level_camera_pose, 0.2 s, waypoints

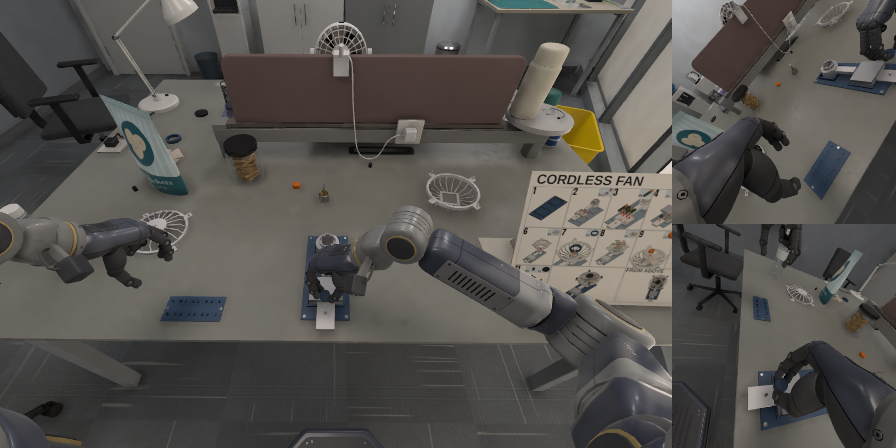R -21 532 285, -11 98 -18, -86 0 51, 14, tips 15 32 124, 24 61 125, 6 62 125, -10 43 56, -22 41 51. L -344 454 298, 0 100 0, -42 0 -91, 50, tips 15 -14 124, 23 -79 125, 6 -79 125, -10 -40 66, -21 -39 59. Base. Head 0 48. Camera 625, 0 75 67, 100 0 0
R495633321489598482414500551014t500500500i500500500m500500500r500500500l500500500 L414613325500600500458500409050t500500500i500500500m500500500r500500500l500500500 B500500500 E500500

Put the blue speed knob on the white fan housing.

R495633321489598482414500551000t501510497i499495498m500495498 L414613324500600500458500409050 E499500
